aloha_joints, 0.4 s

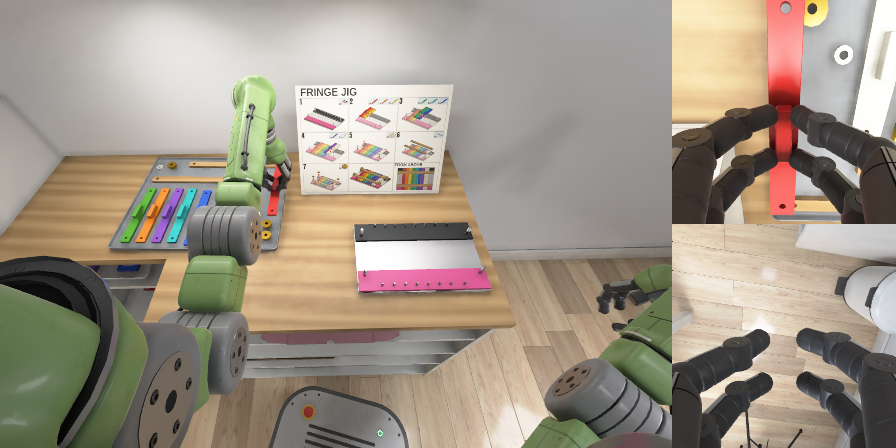R joints 40 -5 84 38 109 160 44, 423 -484 94, -1 0 -100, 91 42 -1, 18, tips 18 -17 147, 18 17 146, -18 17 146, -18 -17 146. L joints 13 24 61 24 53 -138 -37, 614 316 85, 2 0 -100, -22 97 0, 7, tips 18 11 146, 18 -12 146, -18 -11 146, -18 11 146. Torso joints 620. Base. Camera 106 17 658, 58 14 -81, 24 -97 0
[0.221, 0.423, 1.056, 0.421, 0.916, -2.406, -0.652, 0.05, 0.018, 0.011, 0.146, 0.018, -0.012, 0.146, -0.018, -0.011, 0.146, -0.018, 0.011, 0.146, 0.699, -0.090, 1.462, 0.668, 1.910, 2.788, 0.775, 0.14, 0.018, -0.017, 0.147, 0.018, 0.017, 0.146, -0.018, 0.017, 0.146, -0.018, -0.017, 0.146, 0.620, 0.000, 0.000, 0.000]

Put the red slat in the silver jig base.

[0.048, -0.013, 1.485, 0.482, 1.013, -2.537, -0.368, 0.00, 0.018, 0.000, 0.141, 0.018, 0.004, 0.139, -0.018, 0.004, 0.139, -0.018, -0.004, 0.139, 0.698, -0.088, 1.462, 0.664, 1.919, 2.778, 0.785, 0.14, 0.018, -0.017, 0.147, 0.018, 0.017, 0.146, -0.018, 0.017, 0.146, -0.018, -0.017, 0.146, 0.621, 0.000, 0.000, 0.000]
